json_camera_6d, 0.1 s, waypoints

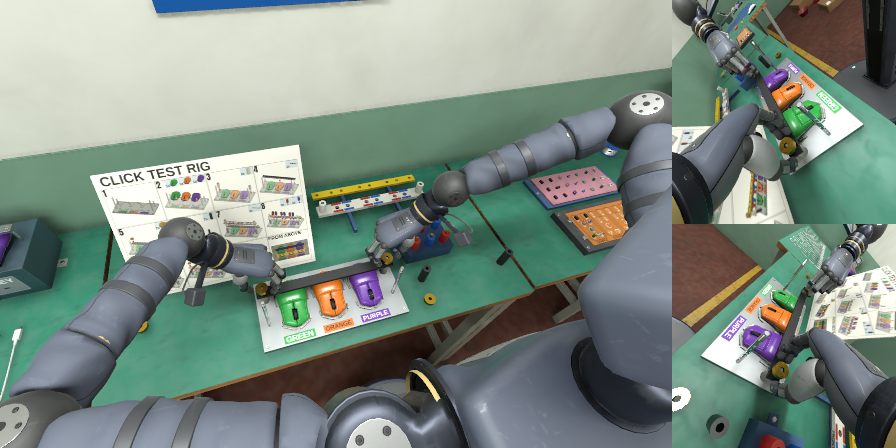R 125 80 780, -6 61 79, -96 19 -22, 36, tips 15 21 125, 24 72 126, 7 73 126, -10 40 61, -22 40 55. L -165 140 719, -4 60 80, -98 13 -15, 37, tips 15 -21 124, 24 -73 125, 6 -73 126, -10 -41 63, -22 -40 56. Base. Camera 742, 5 -61 -79
{"right": {"position": [0.125, 0.080, 0.780], "rotation": [0.281, 0.773, -0.569, -0.958, 0.188, -0.216], "gripper": 0.036, "thumb": [0.015, 0.021, 0.125], "index": [0.024, 0.072, 0.126], "middle": [0.007, 0.073, 0.126], "ring": [-0.010, 0.040, 0.061], "little": [-0.022, 0.040, 0.055]}, "left": {"position": [-0.165, 0.140, 0.719], "rotation": [0.190, 0.789, -0.584, -0.981, 0.128, -0.147], "gripper": 0.037, "thumb": [0.015, -0.021, 0.124], "index": [0.024, -0.073, 0.125], "middle": [0.006, -0.073, 0.126], "ring": [-0.010, -0.041, 0.063], "little": [-0.022, -0.040, 0.056]}, "base": [0.000, 0.000, 0.000]}

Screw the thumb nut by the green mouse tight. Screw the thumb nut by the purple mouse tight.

{"right": {"position": [0.125, 0.079, 0.781], "rotation": [0.282, 0.775, -0.565, -0.957, 0.188, -0.219], "gripper": 0.038, "thumb": [0.015, 0.021, 0.125], "index": [0.024, 0.073, 0.126], "middle": [0.007, 0.073, 0.126], "ring": [-0.010, 0.040, 0.064], "little": [-0.021, 0.039, 0.058]}, "left": {"position": [-0.165, 0.140, 0.720], "rotation": [0.196, 0.789, -0.583, -0.980, 0.132, -0.152], "gripper": 0.037, "thumb": [0.015, -0.021, 0.124], "index": [0.024, -0.072, 0.125], "middle": [0.006, -0.073, 0.126], "ring": [-0.010, -0.041, 0.064], "little": [-0.022, -0.040, 0.058]}, "base": [0.000, 0.000, 0.000]}
